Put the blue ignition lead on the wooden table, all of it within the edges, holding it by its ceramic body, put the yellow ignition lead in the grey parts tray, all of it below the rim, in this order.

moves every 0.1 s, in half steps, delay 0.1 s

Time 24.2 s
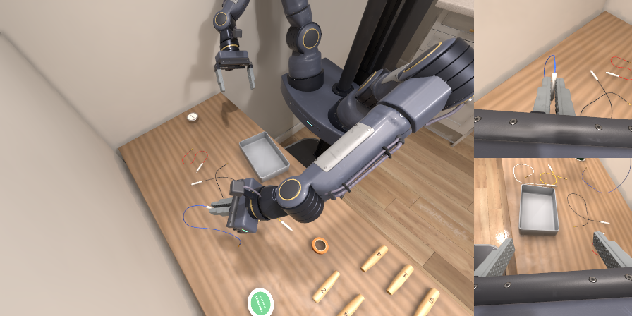C556 R489627405515560421413470461110e528544492 L471631295420558514517500598006e579563325

L501596469500460497500
L515590469499462499500
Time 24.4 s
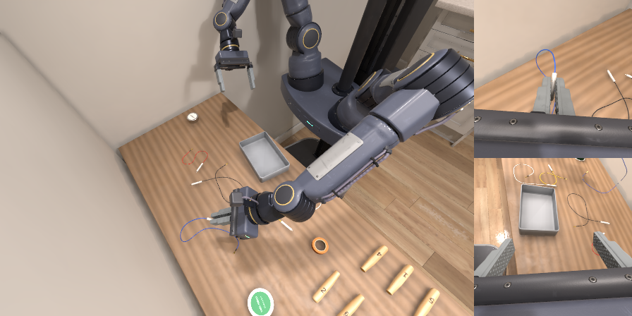C556 R489627405515560421413470461110e528544492 L470642292419559503503500600006e577566323

L528582469499464499500
L542576469500466497500
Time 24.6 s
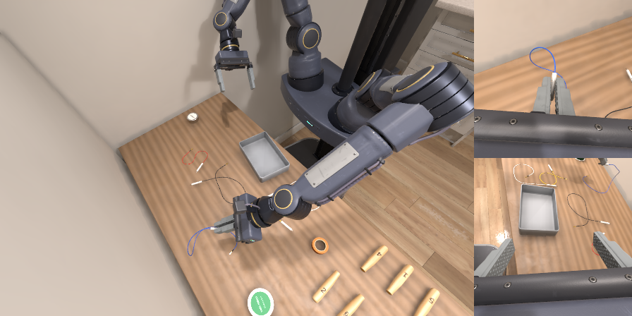C556 R489627405515560421413470461110e528544492 L472651289420559492490500599006e577569320

L548566472501470499500
L543556476500478500500
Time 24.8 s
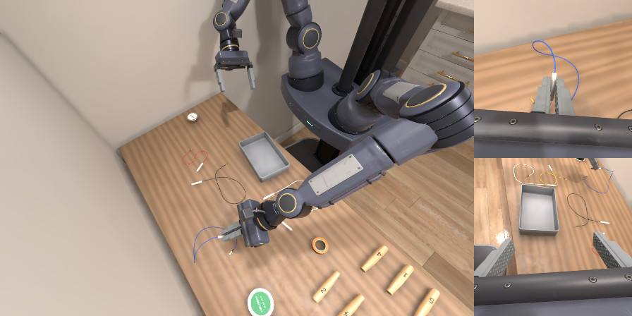C556 R489627405515560421413470461110e528544492 L476659286422560483478500598006e581575314

L533548483500484500500
L519538491500490500500e522550474
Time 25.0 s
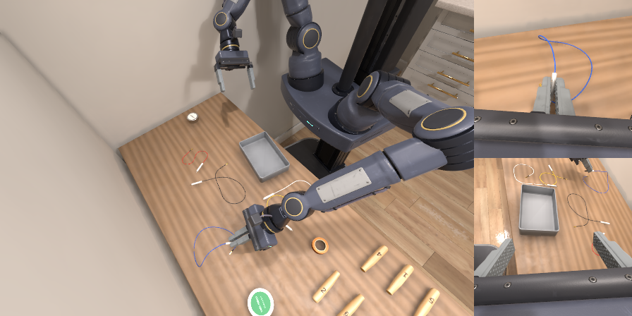C556 R490627405515560421413470461110e528544492 L481665283423560477471500596006e588583308

L507530499
L501516501
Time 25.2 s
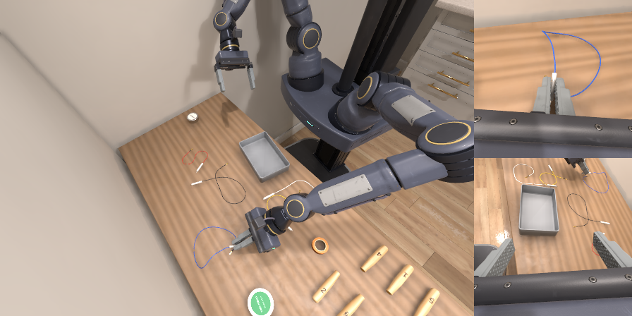C556 R490627405515560421413470461110e528544492 L482669282424560475468500595006e591589305

L501506501
hold
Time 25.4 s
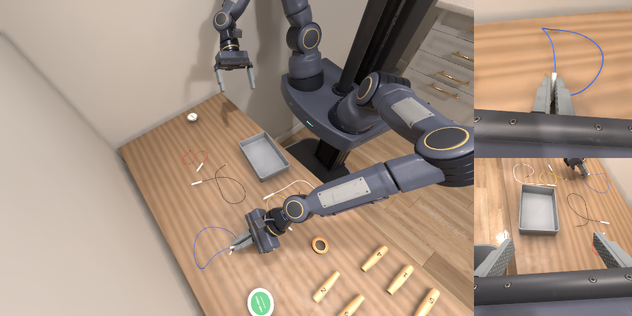C556 R489627405515560421413471461110e528544492 L482670282424560475468500595006e591591304

hold
L501498501500500500510
L501498501500500500508
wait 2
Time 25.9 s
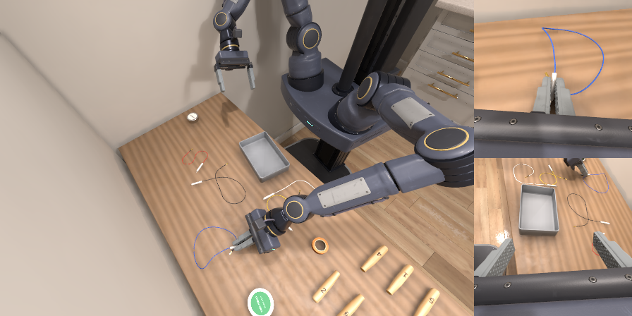C556 R489627405515560421413470461110e528544492 L482671282424560475468500595006e591591304

hold
hold
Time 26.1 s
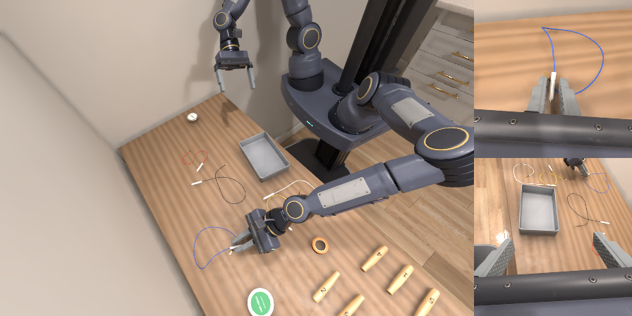C556 R489627405515560421413470461110e528544492 L482671282424560475468500595016e591591304

hold
hold
